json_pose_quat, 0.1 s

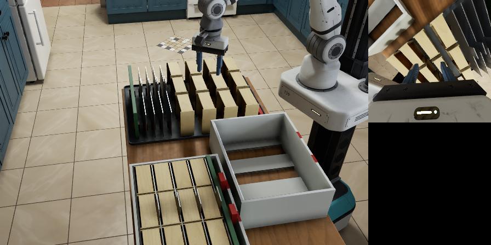R 541 -79 214, 0 0 -100, 61 -79 0, 56. Base. Camera 1212 848 876, -41 -67 -62, -85 53 0
{"arm": {"position": [0.541, -0.079, 0.214], "rotation": [0.000, -0.947, -0.320, 0.000], "gripper": 0.056}, "base": [0.000, 0.000, 0.000]}

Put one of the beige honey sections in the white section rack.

{"arm": {"position": [0.569, -0.080, 0.196], "rotation": [0.000, -0.920, -0.392, 0.000]}}
